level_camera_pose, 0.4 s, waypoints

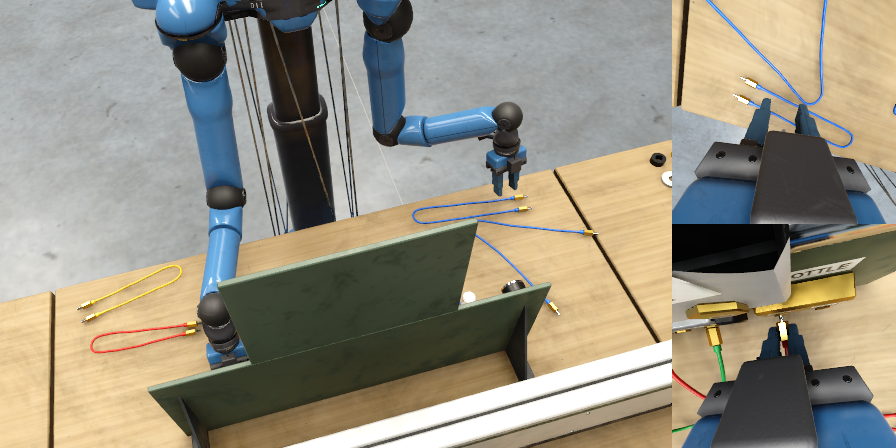R -312 1406 526, 11 90 -42, -97 -1 -26, 15. L 388 1339 1038, 11 96 -24, -91 0 -41, 37. Base. Camera 1473, -5 82 57, 100 6 0
R422851381511590458403499474015 L597835509511596476409500459037 B500500500

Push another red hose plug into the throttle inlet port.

R422851380511590457403500474000
